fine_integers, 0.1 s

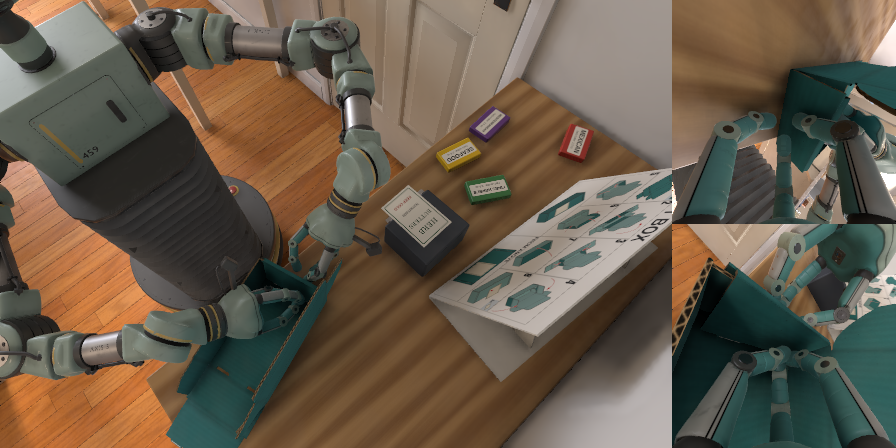R 606 95 34, 20 84 -51, 90 6 44, 0, tips 0 1 143, -4 11 144, -11 -1 149. L 581 144 33, 8 -71 -70, 80 -38 47, 22, tips 0 20 146, 16 -9 147, -17 -10 146. Base. Camera 854 57 804, -37 23 -90, 65 76 -7
60587,9541,3415,-14341,-19640,-12826,0,0,82,14333,-357,1085,14434,-1091,-123,14895,58070,14430,3319,21072,11014,-3567,2247,0,1962,14643,1634,-947,14654,-1658,-967,14628,0,0,0

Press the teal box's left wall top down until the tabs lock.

60385,9941,3342,-14855,-20540,-11587,0,0,110,14391,-457,-215,14133,509,-323,14095,58087,14110,3272,21121,10920,-3623,2851,0,2945,14927,1629,-931,14658,-1644,-965,14631,5,5,3
